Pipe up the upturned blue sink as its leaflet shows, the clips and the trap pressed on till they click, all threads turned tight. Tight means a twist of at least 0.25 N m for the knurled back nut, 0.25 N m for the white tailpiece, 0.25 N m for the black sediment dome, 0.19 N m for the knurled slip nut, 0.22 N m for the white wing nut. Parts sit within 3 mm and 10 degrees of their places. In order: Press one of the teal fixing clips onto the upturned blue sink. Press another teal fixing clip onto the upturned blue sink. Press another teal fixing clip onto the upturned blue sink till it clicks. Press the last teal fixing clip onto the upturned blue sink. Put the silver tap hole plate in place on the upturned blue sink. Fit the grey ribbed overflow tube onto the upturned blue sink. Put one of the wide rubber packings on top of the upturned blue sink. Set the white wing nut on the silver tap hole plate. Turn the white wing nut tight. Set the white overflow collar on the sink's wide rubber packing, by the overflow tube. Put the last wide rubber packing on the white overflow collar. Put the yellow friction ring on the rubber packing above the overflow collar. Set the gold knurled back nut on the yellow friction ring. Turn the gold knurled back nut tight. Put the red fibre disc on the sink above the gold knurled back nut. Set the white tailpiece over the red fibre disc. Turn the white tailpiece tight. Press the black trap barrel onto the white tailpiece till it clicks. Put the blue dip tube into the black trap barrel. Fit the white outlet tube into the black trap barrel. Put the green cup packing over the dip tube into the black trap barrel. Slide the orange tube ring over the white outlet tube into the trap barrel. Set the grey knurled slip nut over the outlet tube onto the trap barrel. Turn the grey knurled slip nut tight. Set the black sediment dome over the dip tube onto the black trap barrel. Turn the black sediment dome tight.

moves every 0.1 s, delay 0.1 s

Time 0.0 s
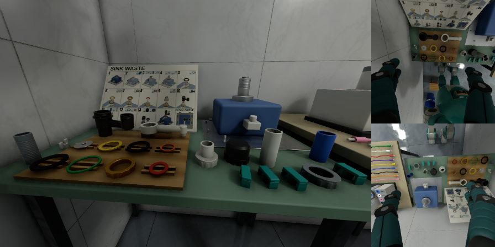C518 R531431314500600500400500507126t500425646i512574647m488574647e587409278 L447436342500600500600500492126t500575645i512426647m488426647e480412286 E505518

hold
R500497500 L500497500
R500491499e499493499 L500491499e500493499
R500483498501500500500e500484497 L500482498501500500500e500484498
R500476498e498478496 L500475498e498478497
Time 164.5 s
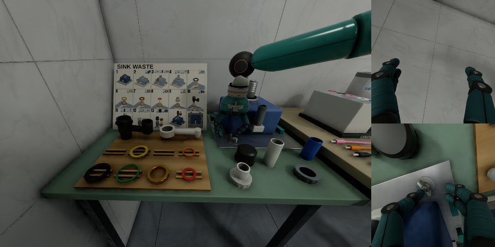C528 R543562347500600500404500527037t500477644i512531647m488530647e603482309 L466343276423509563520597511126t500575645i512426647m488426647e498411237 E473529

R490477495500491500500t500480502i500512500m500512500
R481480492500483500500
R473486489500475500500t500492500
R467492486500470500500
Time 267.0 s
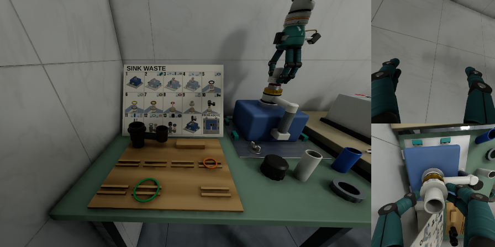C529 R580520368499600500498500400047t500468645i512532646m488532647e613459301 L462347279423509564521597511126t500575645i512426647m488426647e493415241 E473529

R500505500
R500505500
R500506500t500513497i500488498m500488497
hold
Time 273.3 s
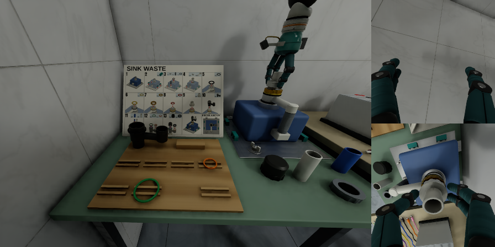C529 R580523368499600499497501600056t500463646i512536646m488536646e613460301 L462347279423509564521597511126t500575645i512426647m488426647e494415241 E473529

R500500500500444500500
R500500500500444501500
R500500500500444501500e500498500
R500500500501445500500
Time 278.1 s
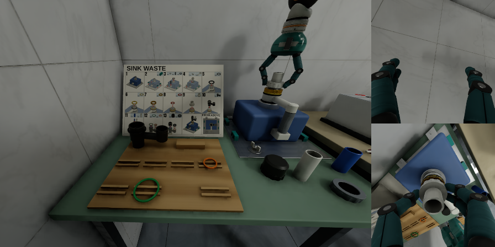C529 R580523368499600499572500431046t500467645i512530646m488531646e613459301 L462347279423509564521597511126t500575645i512426647m488426647e493415241 E473529

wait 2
Rt500510498i500493499m500492499
Rt500503500i500497500m500497500
Rt500499500i500501500m500501500
R500500499t500498500i500502500m500502500
Rt500497500i500503500m500503500
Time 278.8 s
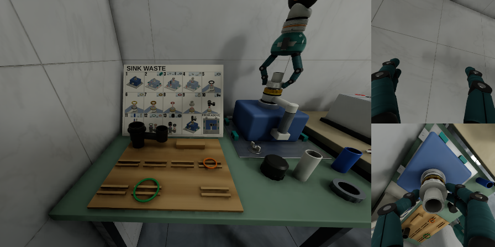C529 R580523368499600499568500427050t500466646i512532647m488532647e613459301 L462347279423509564521597511126t500575645i512426647m488426647e493415241 E473529

R500500500
hold
Ri500502500m500502500
R500500500500496500500
R500500500500477500500
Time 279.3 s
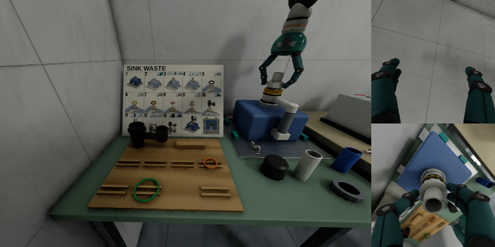C529 R580523368499600499569501428055t500463646i512535646m488535647e613459301 L462347279423509564521597511126t500575645i512426647m488426647e493415241 E473529

R500500500500456500500i500501500
R500500500500447500500
R500500500500445500500e500497499
R501500500500445501500
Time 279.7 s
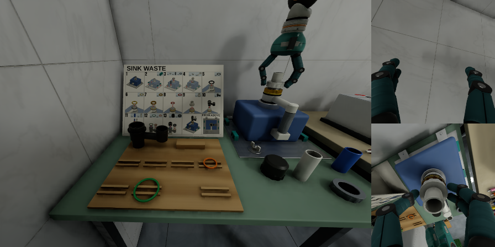C529 R579523368499600499599501483055t500463646i512535646m488536647e613459301 L462347279423509564521597511126t500575645i512426647m488426647e493415241 E473529

R500499500500444501500
R500500500500444500500
R500500500500444500500
R500501500500445501500
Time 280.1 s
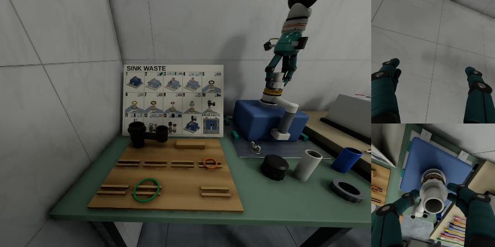C529 R580523368499600499579501562055t500463646i512536646m488536647e613459301 L462347279423509564521597511126t500575645i512426647m488426647e493415241 E473529

R500500500500445501500
R500500500500444501500
R500500500501444501500
R500500500501444500500e500497500
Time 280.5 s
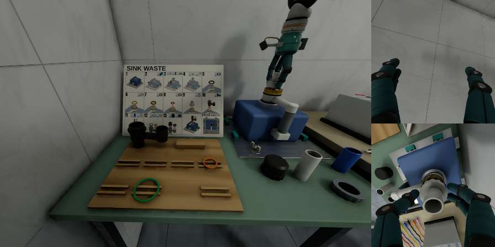C529 R579523368499600499507501600055t500463646i512536646m488536647e613460301 L462347279423509564521597511126t500575645i512426647m488426647e493415241 E473529

R500500500500445500500
R500499500500445500500
R500500500500445501500
R500500500500444501500
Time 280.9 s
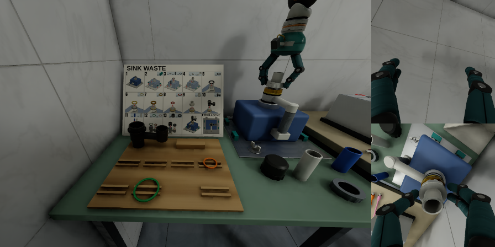C529 R580523368499600499431500573055t500463646i512536646m488536647e613460301 L462347279423509564521597511126t500575645i512426647m488426647e493415241 E473529

R500500500500444500500
R500500500500445500500
R500500500500445501500
R500500500500444501500
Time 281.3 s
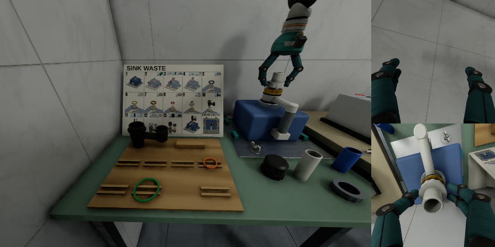C529 R579523368499600499400499498055t500463646i512536646m488536647e613461301 L462347279423509564521597511126t500575645i512426647m488426647e493415241 E473529

R500500500500444500500e500498499
R500500500501444500500
R500500500501445501500
R500501500500445501500
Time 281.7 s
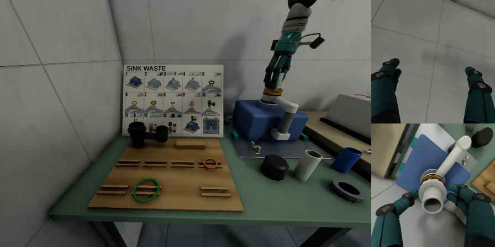C529 R580523368499600500435499424055t500463646i512536646m488536647e613460301 L462347279423509564521597511126t500575645i512426647m488426647e493415241 E473529

R500500500500448500500t500504500i500496500m500496500
R500500500500467500500t500505500i500495500m500495500
Rt500505500i500495500m500495500
Rt500500499i500495500m500495500
